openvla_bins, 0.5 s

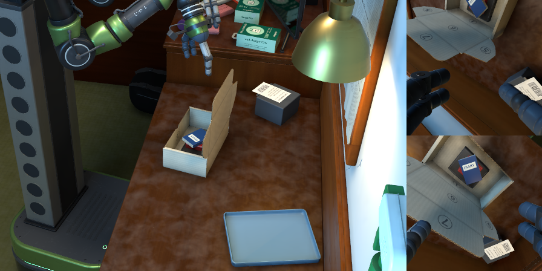R -12 -218 1791, 6 73 68, -48 -57 67, 92, tips 0 -55 146, 12 54 147, -12 54 147. L 38 -366 1967, 21 98 -2, 9 0 100, 51, tips 0 35 146, 12 -33 147, -12 -33 147. Base. Camera 1955, 4 -79 -61

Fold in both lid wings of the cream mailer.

139 183 101 138 173 116 222 128 128 128 128 128 128 128 128 128 186 199 147 97 88 181 133 128 128 128 128 128 128 128 128 128 128 128 128
